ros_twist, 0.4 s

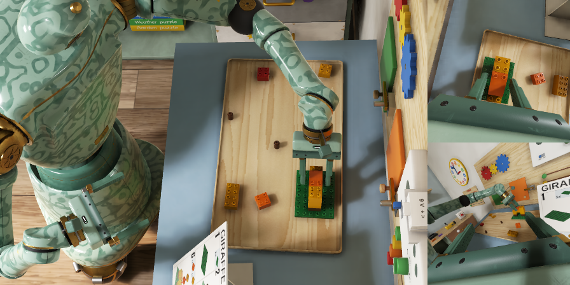R 443 -179 979, 48 88 -7, 86 -48 -17, 110. L 725 137 801, 22 -43 -88, -90 -44 -1, 48. Base. Camera 1046 -553 2356, -33 37 -87, 84 53 -10

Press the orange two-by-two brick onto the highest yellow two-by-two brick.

right_twist: {linear: {x: 0.000, y: 0.000, z: 0.000}, angular: {x: 0.00, y: 0.00, z: 0.00}}
right_gripper: {position: 0.110}
left_twist: {linear: {x: 0.001, y: 0.000, z: 0.026}, angular: {x: 0.00, y: 0.00, z: 0.00}}
left_gripper: {position: 0.048}
cmd_vel: {linear: {x: 0.000, y: 0.000}, angular: {z: 0.000}}
